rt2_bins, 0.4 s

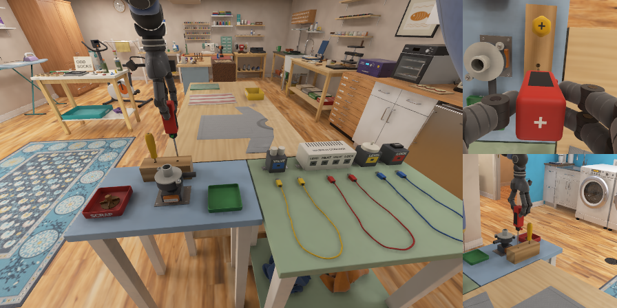R 750 179 279, 2 0 -100, 100 4 2, 35, tips 0 -30 175, 15 28 178, -15 28 178. Base. Camera 145 -5 501, 83 -4 -56, -5 -100 0

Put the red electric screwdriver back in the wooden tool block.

0 127 131 105 129 127 128 221 128 128 128 128 128 128 128 128 128 128 128 128
